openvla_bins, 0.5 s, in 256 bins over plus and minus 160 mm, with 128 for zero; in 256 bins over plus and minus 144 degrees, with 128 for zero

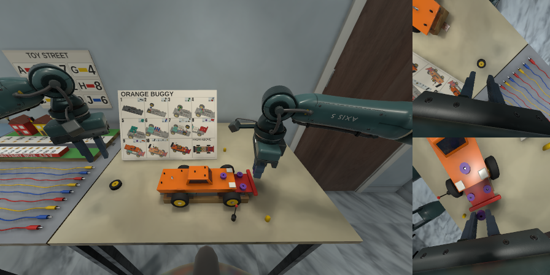R 152 98 410, 1 82 58, 20 -57 80, 20. L -320 53 405, 0 82 57, -90 25 -36, 27. Base. Head 0 35. Camera 435, 0 -82 -57

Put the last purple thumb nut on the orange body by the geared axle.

47 118 124 128 89 101 22 128 128 128 128 128 128 62 128 128 128 128 128
